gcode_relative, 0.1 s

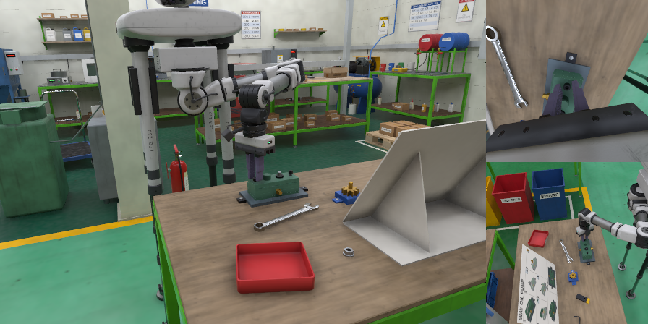R 594 94 74, 0 1 -100, -91 -42 0, 19. Base. Camera 1435 -237 414, -90 31 -31, 34 94 -3

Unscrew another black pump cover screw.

G91 G1 X0.0 Y0.0 Z0.0 A0.0 B0.0 C-11.9 S19.4
